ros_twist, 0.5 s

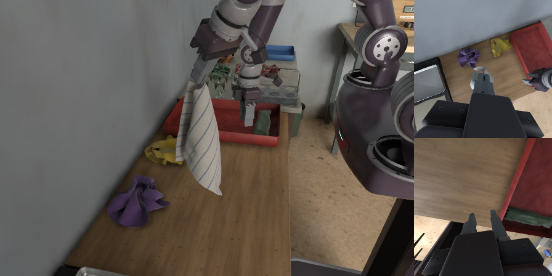R 395 -151 947, 0 0 -100, 43 -90 0, 35. L 477 95 1184, 49 -19 -85, -47 -88 -6, 3. Base. Camera 297 685 1419, 23 -81 -55, -97 -26 -2

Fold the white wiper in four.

right_twist: {linear: {x: 0.000, y: 0.000, z: 0.000}, angular: {x: 0.00, y: 0.00, z: 0.00}}
right_gripper: {position: 0.035}
left_twist: {linear: {x: 0.002, y: 0.004, z: 0.002}, angular: {x: 0.21, y: -0.26, z: -0.64}}
left_gripper: {position: 0.000}
cmd_vel: {linear: {x: 0.000, y: 0.000}, angular: {z: 0.000}}
